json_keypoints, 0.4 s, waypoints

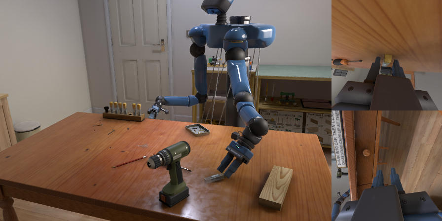R 508 -157 657, 67 59 -45, -7 -55 -83, 22. L 544 775 775, 71 0 -71, 0 100 0, 34. Base. Camera 1135 1563 1367, -38 -87 -32, -91 41 -3
{"right": {"points": [427.5, -228.7, 711.0, 509.3, -146.0, 674.8, 506.3, -168.7, 640.1]}, "left": {"points": [458.7, 774.9, 859.7, 543.6, 801.9, 774.9, 543.7, 748.3, 774.8]}, "base": [0.0, 0.0, 0.000]}

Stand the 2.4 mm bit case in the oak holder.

{"right": {"points": [427.5, -228.7, 710.9, 509.3, -146.0, 674.7, 506.3, -168.7, 640.0]}, "left": {"points": [458.1, 775.3, 854.9, 543.1, 791.3, 770.2, 542.9, 758.6, 770.1]}, "base": [0.1, -0.2, 0.000]}
